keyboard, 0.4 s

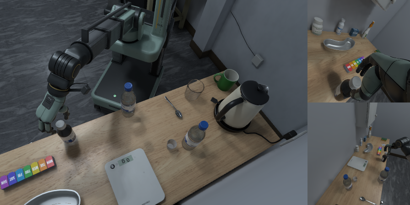R -260 692 299, 0 100 0, -57 0 -82, 46, tips 15 17 124, 24 79 125, 6 77 125, -10 40 66. Camera 840, 10 86 51, 99 -12 0

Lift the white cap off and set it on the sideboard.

> a1 f5 thumb 0 -3 0 index 0 1 1 middle 0 2 0 ring -1 0 0
